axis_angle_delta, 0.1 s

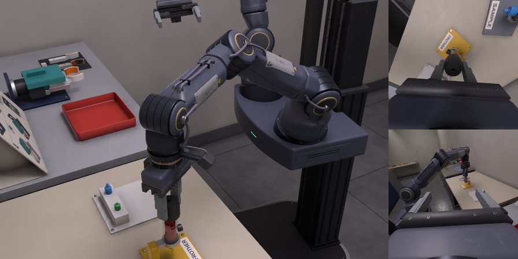R 365 -115 346, 11 98 -14, 99 -12 -6, 110. L 564 483 160, 0 -1 -100, 73 68 -1, 42. Camera 710 1176 791, -24 -81 -53, -95 30 -2

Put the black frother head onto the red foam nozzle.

right position: 0.0 0.0 0.0; rotation: 0.21 -0.97 -0.09 0.1
left position: 0.0 -0.1 -0.2; rotation: 0.97 -0.21 -0.06 0.2; gripper: 3.7
